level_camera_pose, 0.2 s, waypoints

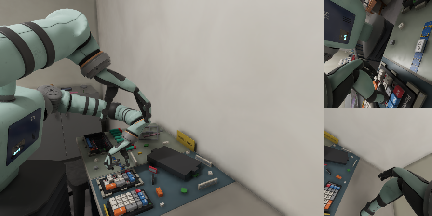R -82 158 425, 0 100 0, 100 0 9, 81, tips 13 -10 103, 18 89 104, 3 90 105. L -156 451 636, 12 94 -32, 94 -1 34, 17, tips 14 -19 90, 14 -60 91, 6 -36 62. Base. Camera 1297, 1 30 95, 100 -2 0
R479539356500600500600500509081t500500500i500500500m500500500 L461613409512594468594499534017t500500500i500500500m500500500 B500500500

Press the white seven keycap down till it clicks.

R479540356500600500600500509081 L461613410508597478594500534017t500501500i500499500m500500499 B499500500
